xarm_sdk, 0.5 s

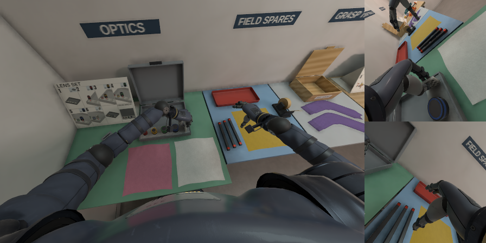R 458 -380 963, 34 3 -94, 93 10 34, 96, tips 15 -12 123, 21 106 124, 4 106 125, -13 107 122, -28 104 102. L 498 -91 877, 9 -6 -99, -3 100 -6, 4, tips 15 -36 125, 24 -55 126, 6 -56 125, -10 -42 59, -22 -40 54. Base. Head -9 57. Camera 119 -11 1509, 54 -9 -84, -16 -99 0
right.set_servo_cartesian([457.7, -379.6, 962.6, 160.0, 0.1, 95.9])
right.set_gripper_position(850)
right.move_thumb(15.0, -12.1, 123.1)
right.move_index(21.1, 105.7, 124.2)
right.move_middle(4.0, 106.4, 125.3)
right.move_ring(-12.5, 106.7, 121.6)
right.move_little(-28.1, 104.4, 102.2)
left.set_servo_cartesian([497.6, -90.9, 877.1, -176.5, 5.3, -178.1])
left.set_gripper_position(37)
left.move_thumb(15.3, -36.1, 124.6)
left.move_index(24.4, -54.8, 125.9)
left.move_middle(6.0, -55.7, 125.5)
left.move_ring(-9.8, -41.9, 58.9)
left.move_little(-21.7, -40.5, 53.9)
base.move(0.0, 0.0, 0.0)
head.move(-9.0, 56.9)

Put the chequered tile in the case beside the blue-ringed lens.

right.move_thumb(14.9, -12.0, 123.1)
right.move_index(21.1, 105.6, 124.3)
right.move_ring(-12.6, 106.7, 121.6)
right.move_little(-28.1, 104.3, 102.2)
left.set_servo_cartesian([503.3, -91.7, 858.0, -176.7, 0.6, -178.1])
left.set_gripper_position(0)
left.move_thumb(17.1, -44.1, 122.4)
left.move_index(23.2, -50.1, 124.3)
left.move_middle(6.4, -52.0, 123.6)
left.move_ring(-9.9, -41.2, 59.5)
left.move_little(-21.4, -40.5, 53.9)
base.move(0.1, 0.0, 0.0)
